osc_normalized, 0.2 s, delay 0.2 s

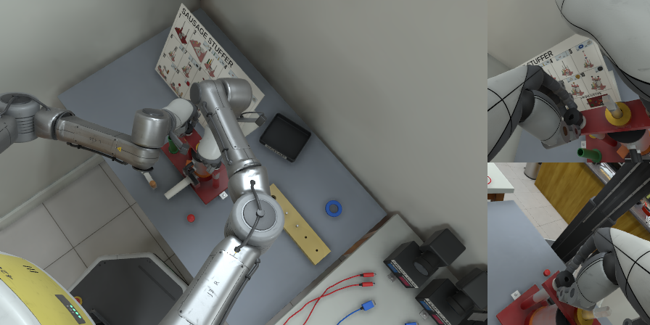R 581 14 263, -1 0 -100, -98 -21 1, 11, tips 16 32 134, 16 71 135, 7 48 67, -11 47 60. L 603 145 262, 0 0 -100, -98 -20 0, 21, tips 15 -31 134, 26 -69 135, 7 -67 135, -12 -46 60. Base. Camera 321 -219 1340, 27 15 -95, 65 -76 7

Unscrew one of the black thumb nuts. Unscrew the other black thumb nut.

[0.000, 0.000, 0.000, 0.000, 0.000, 0.000, 1.00, -0.006, -0.019, 0.012, -0.002, 0.020, 0.012, 0.000, 0.000, 0.000, 0.000, 0.000, 0.000, 0.000, 0.000, 0.000, 0.000, 0.000, 0.000, 0.89, 0.000, 0.023, 0.012, 0.006, -0.013, 0.006, -0.004, -0.010, 0.007, 0.000, 0.000, 0.000, 0.000, 0.000, 0.000]
